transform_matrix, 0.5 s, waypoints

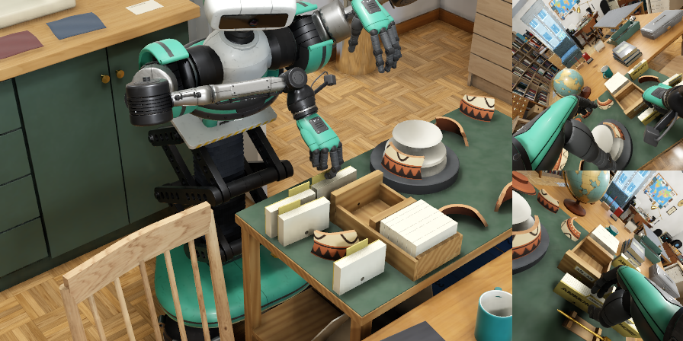R 516 -16 100, 0 0 -100, 99 11 0, 20, tips 15 29 124, 24 64 126, 6 64 125, -10 40 66, -21 39 60. L 463 133 323, 0 0 -100, -100 0 0, 96, tips 15 12 123, 21 -106 124, 4 -106 125, -13 -107 122, -28 -104 102. Base. Camera 1819 -1005 1235, -70 43 -57, 53 85 -2
right matrix: -0.105 0.994 -0.002 0.516 0.994 0.105 -0.003 -0.016 -0.003 -0.002 -1.000 0.100; gripper: 0.020; thumb: 0.015 0.029 0.124; index: 0.024 0.064 0.126; middle: 0.006 0.064 0.125; ring: -0.010 0.040 0.066; little: -0.021 0.039 0.060
left matrix: -0.001 -1.000 -0.003 0.463 -1.000 0.001 -0.002 0.133 0.002 0.003 -1.000 0.323; gripper: 0.096; thumb: 0.015 0.012 0.123; index: 0.021 -0.106 0.124; middle: 0.004 -0.106 0.125; ring: -0.013 -0.107 0.122; little: -0.028 -0.104 0.102
base: 0.000 0.000 0.000

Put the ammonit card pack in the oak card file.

right matrix: -0.098 0.995 -0.003 0.516 0.995 0.098 -0.008 -0.016 -0.007 -0.004 -1.000 0.096; gripper: 0.003; thumb: 0.015 0.035 0.124; index: 0.024 0.052 0.126; middle: 0.006 0.054 0.125; ring: -0.010 0.041 0.066
left matrix: -0.001 -1.000 -0.002 0.462 -1.000 0.001 -0.003 0.133 0.003 0.002 -1.000 0.323
base: 0.000 0.000 0.001
